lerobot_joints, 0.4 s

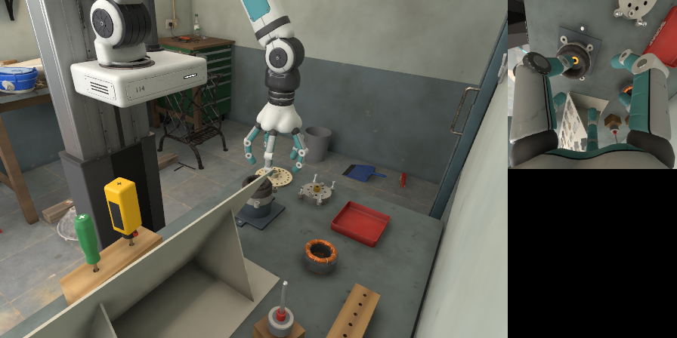R joints -7 29 118 -1 33 47, 516 58 1029, 0 -1 -100, 78 -63 1, 97, tips 0 -57 147, 54 -17 146, 33 46 146, -33 46 146, -54 -17 146. Torso joints 844. Base. Camera 852 -571 1408, -46 73 -50, 83 55 4
{"j1.pos": -7.4, "j2.pos": 29.1, "j3.pos": 118.1, "j4.pos": -0.6, "j5.pos": 32.6, "j6.pos": 46.8, "grip.pos": 62, "thumb_x.pos": 0.0, "thumb_y.pos": -56.7, "thumb_z.pos": 146.5, "index_x.pos": 53.9, "index_y.pos": -17.3, "index_z.pos": 146.2, "middle_x.pos": 33.4, "middle_y.pos": 45.7, "middle_z.pos": 146.3, "ring_x.pos": -33.2, "ring_y.pos": 45.9, "ring_z.pos": 146.4, "little_x.pos": -53.7, "little_y.pos": -17.5, "little_z.pos": 146.4, "t1.pos": 843.5, "forward.pos": 0.0, "left.pos": 0.0, "turn_left.pos": 0.0}

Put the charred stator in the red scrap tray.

{"j1.pos": -7.9, "j2.pos": 29.2, "j3.pos": 125.7, "j4.pos": -0.5, "j5.pos": 25.2, "j6.pos": 47.3, "grip.pos": 62, "thumb_x.pos": 0.0, "thumb_y.pos": -56.9, "thumb_z.pos": 146.5, "index_x.pos": 54.3, "index_y.pos": -17.3, "index_z.pos": 146.2, "middle_x.pos": 33.0, "middle_y.pos": 46.6, "middle_z.pos": 146.3, "ring_x.pos": -32.8, "ring_y.pos": 45.7, "ring_z.pos": 146.4, "little_x.pos": -53.9, "little_y.pos": -17.6, "little_z.pos": 146.5, "t1.pos": 843.5, "forward.pos": 0.0, "left.pos": 0.1, "turn_left.pos": 0.0}
